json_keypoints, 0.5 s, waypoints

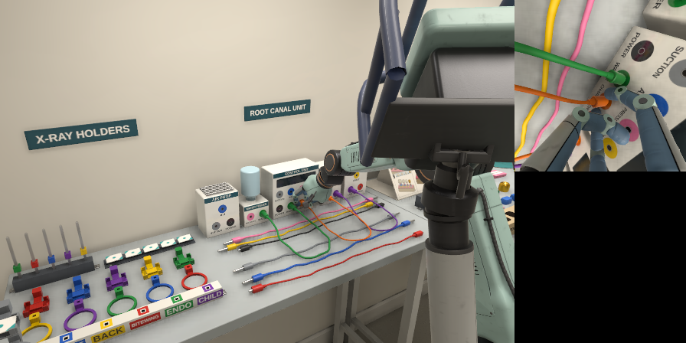R 645 -38 41, 64 1 -77, 77 2 64, 30, tips 0 28 101, 19 5 146, -21 4 145. Base. Camera -197 583 553, 83 -44 -36, -47 -88 -2
{"arm": {"points": [567.9, -39.1, 133.2, 625.9, -38.0, 25.1, 664.3, -37.1, 57.4], "thumb": [0.0, 28.0, 101.2], "index": [19.1, 4.6, 146.0], "middle": [-21.2, 4.2, 145.2]}, "base": [0.0, 0.0, 0.000]}

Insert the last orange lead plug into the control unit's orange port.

{"arm": {"points": [558.4, -45.9, 147.8, 614.3, -44.7, 37.9, 657.7, -43.3, 74.6], "thumb": [0.0, 28.1, 102.3], "index": [19.7, 11.7, 145.2], "middle": [-17.5, 22.3, 147.4]}, "base": [-0.3, -0.6, 0.000]}
